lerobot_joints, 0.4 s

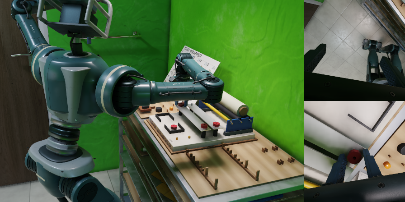R joints 89 42 -83 101 -90 97 -137, 466 -179 101, 0 0 -100, -26 97 0, 35. L joints 2 133 10 95 134 -96 11, 356 412 328, 0 0 -100, 0 -100 0, 110. Torso joints 361. Base. Camera -633 -933 640, 71 60 -37, 66 -75 3
{"right_j1.pos": 88.9, "right_j2.pos": 42.3, "right_j3.pos": -82.6, "right_j4.pos": 100.7, "right_j5.pos": -89.5, "right_j6.pos": 96.5, "right_j7.pos": -136.5, "right_grip.pos": 32, "left_j1.pos": 2.1, "left_j2.pos": 133.2, "left_j3.pos": 10.1, "left_j4.pos": 95.0, "left_j5.pos": 134.4, "left_j6.pos": -95.9, "left_j7.pos": 10.6, "left_grip.pos": 100, "t1.pos": 360.6, "forward.pos": 0.0, "left.pos": 0.0, "turn_left.pos": 0.0}

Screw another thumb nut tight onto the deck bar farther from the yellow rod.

{"right_j1.pos": 89.4, "right_j2.pos": 42.3, "right_j3.pos": -83.3, "right_j4.pos": 100.6, "right_j5.pos": -89.2, "right_j6.pos": 96.1, "right_j7.pos": -158.2, "right_grip.pos": 32, "left_j1.pos": 2.1, "left_j2.pos": 133.2, "left_j3.pos": 10.1, "left_j4.pos": 95.0, "left_j5.pos": 134.4, "left_j6.pos": -95.8, "left_j7.pos": 10.6, "left_grip.pos": 100, "t1.pos": 360.8, "forward.pos": 0.0, "left.pos": 0.1, "turn_left.pos": 0.0}
